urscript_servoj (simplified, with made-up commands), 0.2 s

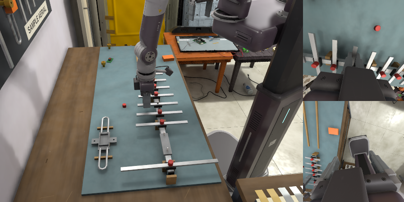R joints -42 35 5 111 0 29 42, 343 67 260, 0 0 -100, 0 -100 0, 94. L joints 85 37 60 71 -2 13 -19, 87 527 69, -1 -2 -100, 90 -43 0, 12. Torso joints 832. Base. Camera -537 903 667, 66 -42 -63, -53 -85 2
right: servoj([-0.7316, 0.6113, 0.0884, 1.9390, 0.0009, 0.5037, 0.7308])
right: rq_move(0)
left: servoj([1.4874, 0.6392, 1.0412, 1.2445, -0.0308, 0.2312, -0.3301])
left: rq_move(223)
set_torso([0.832])
set_base([0.000, 0.000, 0.0000])

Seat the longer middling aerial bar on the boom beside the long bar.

left: servoj([1.4934, 0.6368, 1.0423, 1.2482, -0.0051, 0.2246, -0.3610])
left: rq_move(185)
set_base([0.000, 0.000, -0.0003])
